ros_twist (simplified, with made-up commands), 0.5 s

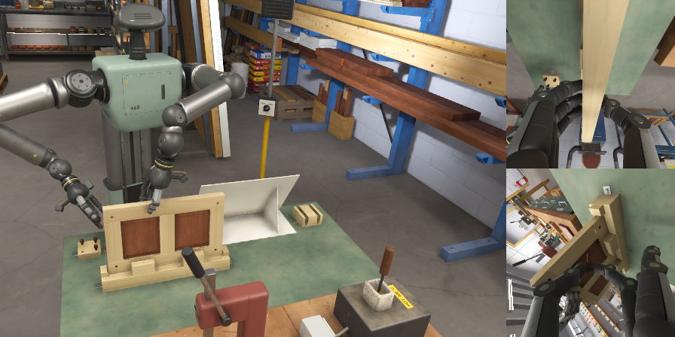R 330 -300 202, 85 22 -48, -52 50 -69, 7, tips 0 -14 144, 23 85 142, 0 10 146, -23 81 144. L 494 -170 297, -9 -30 -95, 96 -28 0, 18, tips 0 19 145, 23 -17 147, 0 -17 147, -23 -17 147. Base. Camera 1597 -648 1033, -70 57 -44, 60 79 7

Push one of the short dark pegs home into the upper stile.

right_twist: {linear: {x: 0.029, y: 0.021, z: 0.039}, angular: {x: 0.10, y: -0.35, z: -0.18}}
right_gripper: {position: 0.000}
right_thumb: {thumb_x: 0.000, thumb_y: 0.000, thumb_z: 0.000}
right_index: {index_x: 0.000, index_y: 0.000, index_z: 0.000}
right_middle: {middle_x: 0.000, middle_y: 0.000, middle_z: 0.000}
right_ring: {ring_x: 0.000, ring_y: 0.000, ring_z: 0.000}
left_twist: {linear: {x: 0.000, y: 0.000, z: 0.000}, angular: {x: 0.00, y: 0.00, z: 0.00}}
left_gripper: {position: 0.003}
left_thumb: {thumb_x: 0.000, thumb_y: 0.000, thumb_z: 0.000}
left_index: {index_x: 0.000, index_y: 0.000, index_z: 0.000}
left_middle: {middle_x: 0.000, middle_y: 0.000, middle_z: 0.000}
left_ring: {ring_x: 0.000, ring_y: 0.000, ring_z: 0.000}
cmd_vel: {linear: {x: 0.000, y: 0.000}, angular: {z: 0.000}}
